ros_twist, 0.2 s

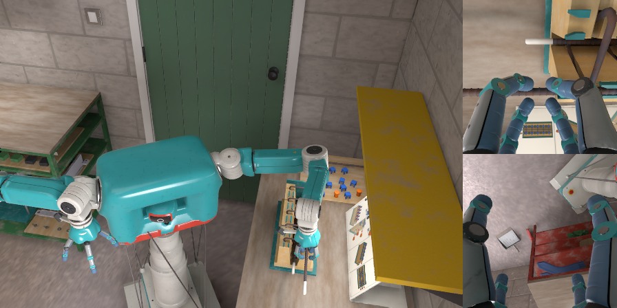R 322 -268 289, 0 0 -100, 0 100 0, 126, tips 0 -73 123, 72 0 123, 0 72 123, -72 0 123. L 455 403 137, 3 10 -99, -97 -24 -6, 24, tips 0 19 123, 19 0 123, 0 -19 123, -19 0 123. Base. Camera 1203 -176 1287, -73 29 -62, 36 93 1

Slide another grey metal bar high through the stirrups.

right_twist: {linear: {x: 0.000, y: 0.000, z: 0.000}, angular: {x: 0.00, y: 0.00, z: 0.00}}
right_gripper: {position: 0.126}
right_thumb: {thumb_x: 0.000, thumb_y: 0.000, thumb_z: 0.000}
right_index: {index_x: 0.000, index_y: 0.000, index_z: 0.000}
right_middle: {middle_x: 0.000, middle_y: 0.000, middle_z: 0.000}
right_ring: {ring_x: 0.000, ring_y: 0.000, ring_z: 0.000}
left_twist: {linear: {x: 0.000, y: 0.000, z: 0.000}, angular: {x: 0.00, y: 0.00, z: 0.00}}
left_gripper: {position: 0.023}
left_thumb: {thumb_x: 0.000, thumb_y: 0.000, thumb_z: 0.000}
left_index: {index_x: 0.000, index_y: 0.000, index_z: 0.000}
left_middle: {middle_x: 0.000, middle_y: 0.007, middle_z: 0.000}
left_ring: {ring_x: 0.000, ring_y: 0.000, ring_z: 0.000}
cmd_vel: {linear: {x: 0.000, y: 0.000}, angular: {z: 0.00}}
